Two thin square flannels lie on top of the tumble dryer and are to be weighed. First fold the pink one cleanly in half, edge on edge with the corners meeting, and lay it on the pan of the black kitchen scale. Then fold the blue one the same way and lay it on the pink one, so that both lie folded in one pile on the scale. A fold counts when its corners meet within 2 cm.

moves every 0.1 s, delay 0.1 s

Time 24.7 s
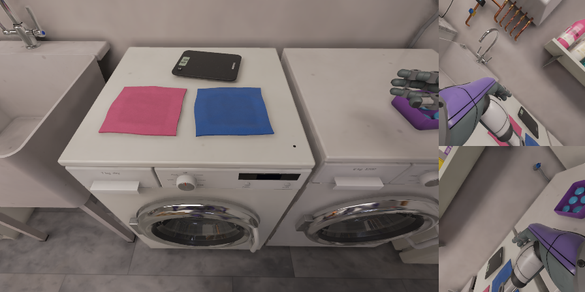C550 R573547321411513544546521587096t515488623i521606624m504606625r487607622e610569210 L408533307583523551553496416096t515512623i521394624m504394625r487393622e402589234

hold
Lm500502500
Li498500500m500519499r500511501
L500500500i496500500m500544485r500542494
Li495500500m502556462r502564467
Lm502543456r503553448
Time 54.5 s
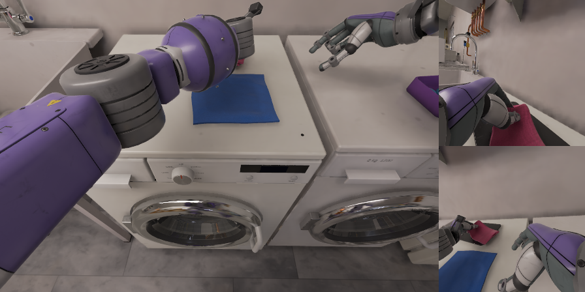C550 R555556365431572501503502600043t515507624i515587625m506544574r490541566e604545271 L490566412509564576586534461000t520458624i516440625m506455563r490457555e466539303

L489511504497500492500
L494510502495500489500
L498509501493500486500
L500508500493500484500
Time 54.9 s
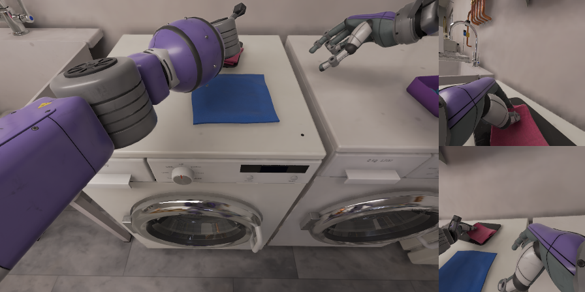C550 R555556365431572501503502600043t515507624i515587625m506544574r490541566e604545271 L485571414518567572589520460000t520458624i516440625m506455563r490457555e462540304

L502508499493500485500
L502506500495500490500
hold
hold
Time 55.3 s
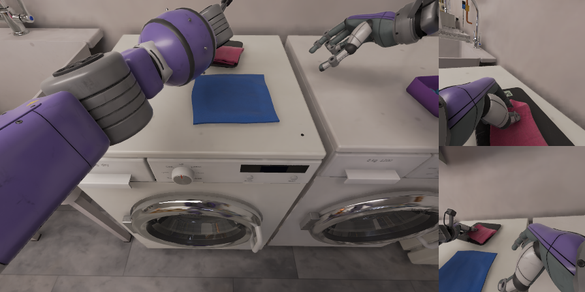C550 R555556365431572501503502600043t515507624i515587625m506544574r490541566e604545271 L485573414529568567591500459000t520458624i516440625m506455563r490457555e461539304

hold
hold
L496504502t501463477i508538477r500500501
L490504504t498485492i504519492m500501504r500501504
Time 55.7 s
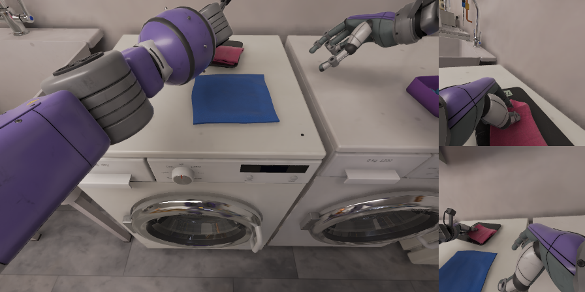C550 R555556365431572501503502600043t515507624i515587625m506544574r490541566e604545271 L485573414529568567591500459000t520458624i516441625m506455563r490457555e461539304

L485504505500500500500t495519501i500487501r500502508
L485504505t494536501i498471501m500501509r500501507
L489503504t493539500i496467500m500500506r500501506
L494501502t494535498i496469498m500500507r500501504
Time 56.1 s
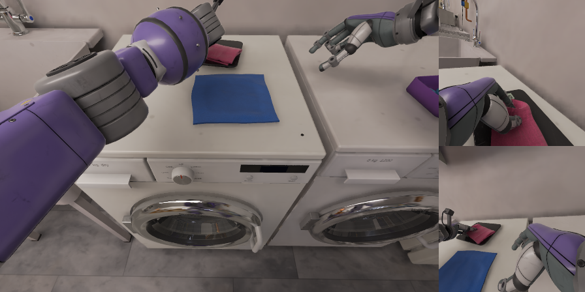C550 R555556365431572501503502600043t515507624i515587625m506544574r490541566e604545271 L481573416530568567591500459011t519471625i517433626m506457567r490459562e459539305

L496496501t495524495i497478496
L498488500t495517496i498485497
L501481496i501500500
L503478491t501494502i501509502e481492502
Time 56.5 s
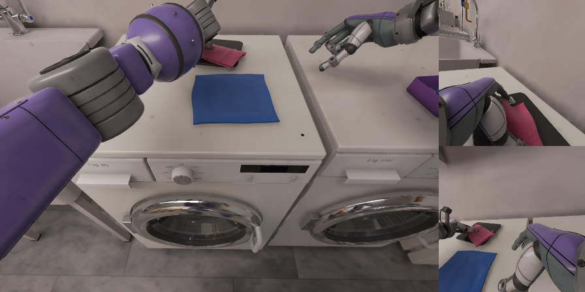C550 R555556365431572501503502600043t515507624i515587625m506544574r490541566e604545271 L479570416530568567591500459065t513508621i513399623m506457574r490460566e456538305

L503478486t503488503i501511502
L502479481t503487503
L502481475
L503481472
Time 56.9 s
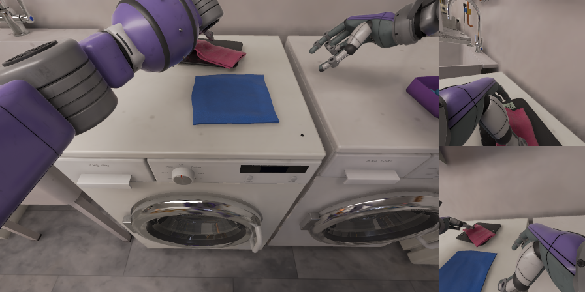C550 R555557365430572501503502600043t515507624i515587625m506544574r490541566e603545271 L480561409530568567591500459049t515498624i515410625m506457574r490460566e444537305

L503482471
L503483472
L502489483
L501496494
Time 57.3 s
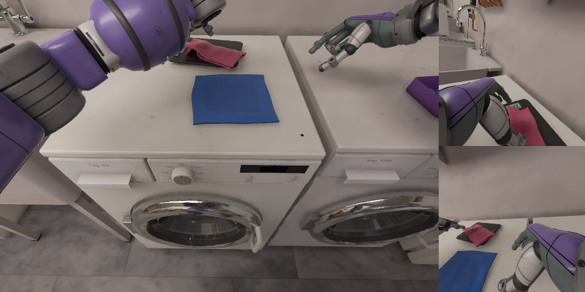C550 R555557365430572501503502600043t515507624i515587625m506544574r490541566e604545271 L481553397530568567591501459047t515495624i515411625m506457574r490460566e437537305

hold
hold
hold
L505506502500504500500t499498500i500504500e500500501
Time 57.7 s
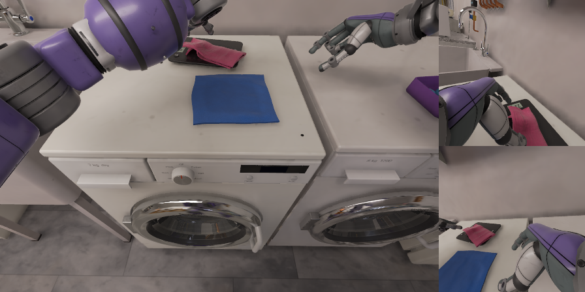C550 R555557365431572501503502600043t515507624i515587625m506544574r490541566e604545271 L482553397530568567591500459047t515495624i515411625m506457574r490460566e437537305

L510512505499507501500t499492500i500510500e501501500
L512515507499508501500t500488500i501513500
L513515506499509501500t500489500i500513500
L512515505500508501500t500490500i500512500
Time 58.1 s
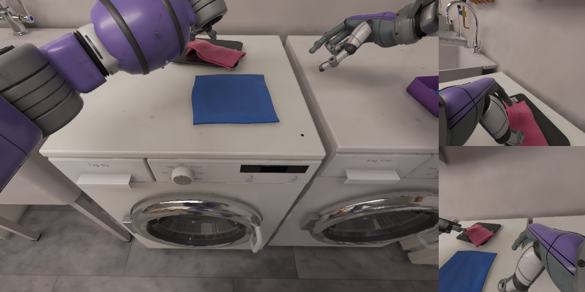C550 R555557365431572501503502600043t515507624i515587625m506544574r490541566e603545271 L487559399536570562586501449030t515485624i515423625m506457574r490460566e438538305

L512515506500508501500t500491500i500509500
L512515506499508500500t500491500i500504500
L511514506499508500500t501499500i501503500
L510514505500507501500t502485496i503518495m500500498r500500498
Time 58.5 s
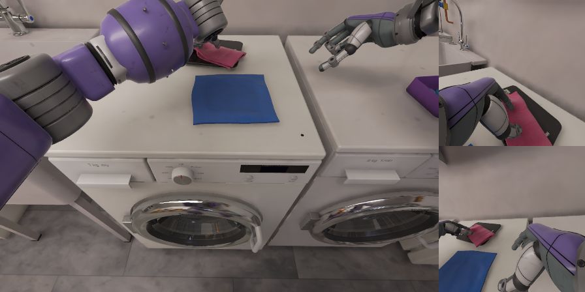C550 R555557365431572501503502600043t515507624i515587625m506544574r490541566e604545271 L492565401542570557580501439017t515476625i515431625m506457574r490460566e440541304

L509514504500506501500t500498500i500502500m499500500r499500500
L506513502500504500500t501486497i501511497m500500499r500500499
L503512502500502500500t499505502i498491503m500500501r500500501
L501512501500501500500
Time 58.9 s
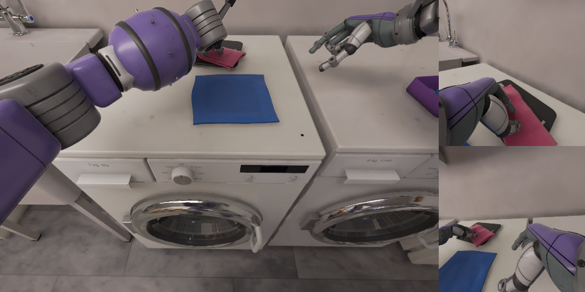C550 R555557365431572501503502600043t515507624i515587625m506544574r490541566e603545271 L495570402545571554576502435004t516468623i517441623m506457573r490460565e441543304

L500511500
L499506500
L500504500t499503500
Li499497500
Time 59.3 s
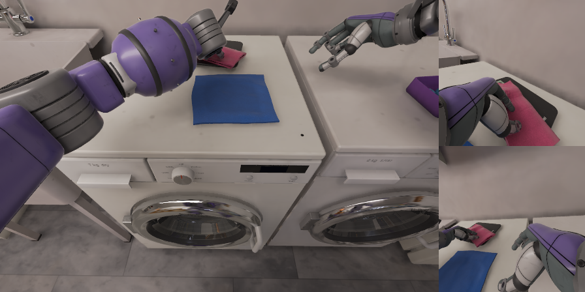C550 R555556365431572501503502600043t515507624i515587625m506544574r490541566e604545271 L495573403546571554575502434011t516471624i516435625m506457574r490460566e442545304

L500503500t498504500
Li499496500
Lt498505501
Li499496500
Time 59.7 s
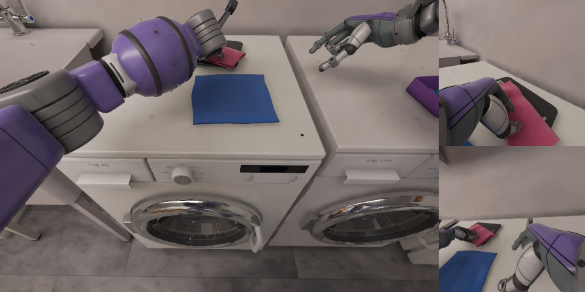C550 R555557365431572501503502600043t515507624i515587625m506544574r490541566e604545271 L495573403546571554575502434011t516472624i516434625m506456574r490460566e442545304

L501503500499499500500t497505501
L504503501499496500500t497505501i498495501e510496502
L507502501500493500500t497506501
L509502501500492500500t499500500i500499500
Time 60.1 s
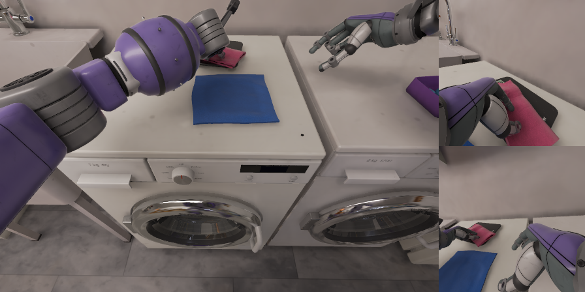C550 R555556365431572501503502600043t515507624i515587625m506544574r490541566e604545271 L496573403543571556578502438013t515472624i515433625m506457574r490460566e445543305

L509503502500492500500t500494499i501506499m500500498r500500498
L509503502499492500500t500492498i501508498m500500497r500500497
L509503502499492500500i501506499m500500497
L509502502500492501500t499498500i500502500m500500497r500500497
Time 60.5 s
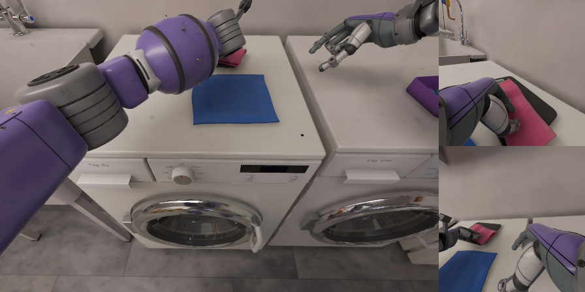C550 R555557365431572501503502600043t515507624i515587625m506544574r490541566e604545271 L499573404537571560585501447005t516467623i516437624m506456571r490460563e454542305

L509502502500492501500t499501500i500500501m500500497r500500497
L509502502500492500500t499502501i500499500m500500497
L507502502500493500500r500499499
Lt499502501m500500501
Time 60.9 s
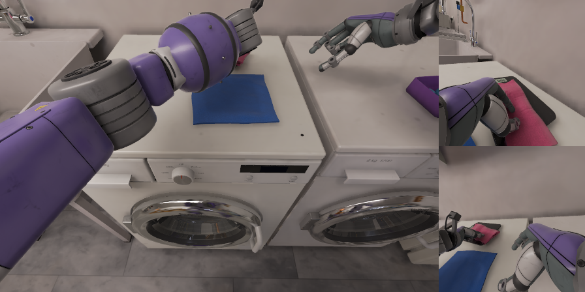C550 R555557365431572501503502600043t515507624i515587625m506544574r490541566e604545271 L502573405530571564590502456005t516466623i516437624m507456568r490460561e465540303

L502502500t499502501i499499501r500499501
Lm500500502r500500502
Lt498503501m500500502
L499498500r500501502e497494502
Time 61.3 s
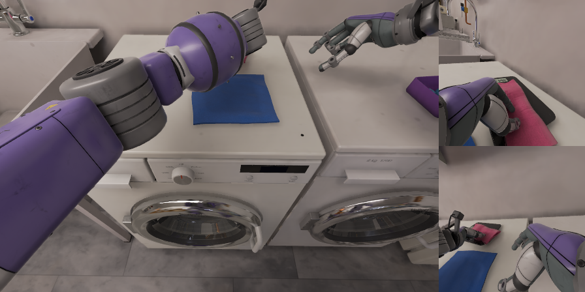C550 R555557365431572501503502600043t515507624i515587625m506544574r490541566e604545271 L502573405529571565590502457005t517467623i516436625m507457570r490459562e466540303

L497491500t499502501m500500502e492490503
L492484499499501500500r500500502
L486481497499502499500i500501500
L478481496500503499500t500505500i500497500m500500502r500500503
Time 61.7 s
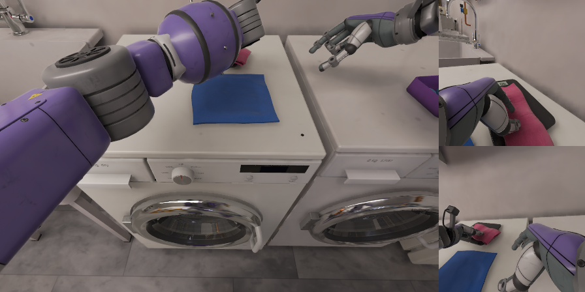C550 R555556365430572501503502600043t515507624i515587625m506544574r490541566e603545271 L499567404530571564590501456008t515469624i515436625m507457572r490459564e459537305

L471483494500504500500
L465484493500505500500m499500502
L461485493499506499500e449496497
L468488494499505499500
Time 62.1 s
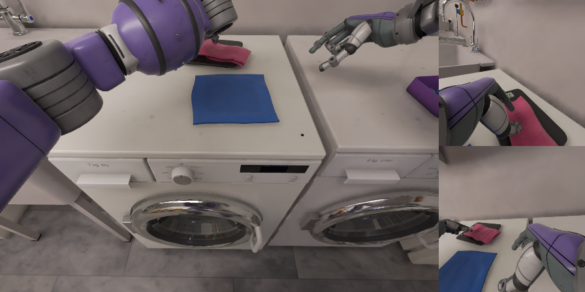C550 R555557365430572501503502600043t515507624i515587625m506544574r490541566e604545271 L485560401535571561587501450014t515473624i515433625m506457574r490460566e439536305

L485493497
hold
hold
hold
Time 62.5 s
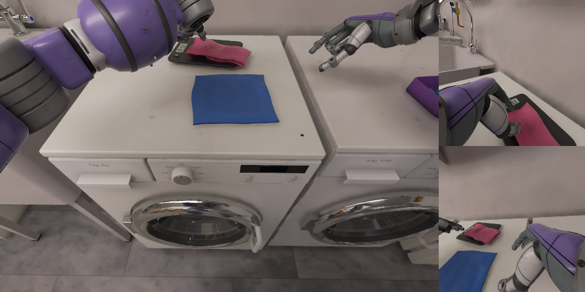C550 R555557365431572501503502600043t515507624i515587625m506544574r490541566e603545271 L481559400536571560586500448014t515473624i516433625m506457574r490460566e434535304

L502508513501502500500
L504515525501504500500
L506519529501505500500
L505517526502504500500
